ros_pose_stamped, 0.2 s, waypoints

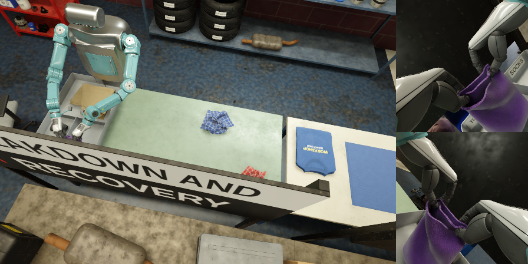R 717 -55 184, 36 22 -91, 87 27 41, 0, tips 16 43 122, 21 57 125, 4 57 125. L 722 37 185, 36 -22 -91, -87 27 -41, 0, tips 18 -43 122, 21 -58 126, 4 -54 124. Base. Camera 1240 846 1585, -46 -4 -89, -17 98 5
right_pose: {position: {x: 0.7170, y: -0.0552, z: 0.1844}, orientation: {x: 0.572, y: 0.791, z: 0.198, w: 0.085}}
right_gripper: {position: 0.0000}
right_thumb: {thumb_x: 0.0160, thumb_y: 0.0426, thumb_z: 0.1225}
right_index: {index_x: 0.0209, index_y: 0.0566, index_z: 0.1252}
right_middle: {middle_x: 0.0037, middle_y: 0.0572, middle_z: 0.1248}
left_pose: {position: {x: 0.7217, y: 0.0367, z: 0.1850}, orientation: {x: -0.568, y: 0.794, z: -0.201, w: 0.084}}
left_gripper: {position: 0.0000}
left_thumb: {thumb_x: 0.0179, thumb_y: -0.0427, thumb_z: 0.1224}
left_index: {index_x: 0.0207, index_y: -0.0581, index_z: 0.1255}
left_middle: {middle_x: 0.0037, middle_y: -0.0539, middle_z: 0.1245}
base: {forward: 0.0000, left: 0.0000, turn_left: 0.000}

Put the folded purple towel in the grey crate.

right_pose: {position: {x: 0.6955, y: -0.0574, z: 0.1651}, orientation: {x: 0.574, y: 0.795, z: 0.181, w: 0.076}}
right_thumb: {thumb_x: 0.0199, thumb_y: 0.0716, thumb_z: 0.1065}
right_index: {index_x: 0.0196, index_y: 0.0344, index_z: 0.1140}
right_middle: {middle_x: 0.0046, middle_y: 0.0461, middle_z: 0.1193}
left_pose: {position: {x: 0.6992, y: 0.0389, z: 0.1658}, orientation: {x: -0.575, y: 0.793, z: -0.187, w: 0.074}}
left_thumb: {thumb_x: 0.0199, thumb_y: -0.0712, thumb_z: 0.1073}
left_index: {index_x: 0.0198, index_y: -0.0338, index_z: 0.1140}
left_middle: {middle_x: 0.0047, middle_y: -0.0439, middle_z: 0.1192}
base: {forward: -0.0001, left: 0.0003, turn_left: 0.000}
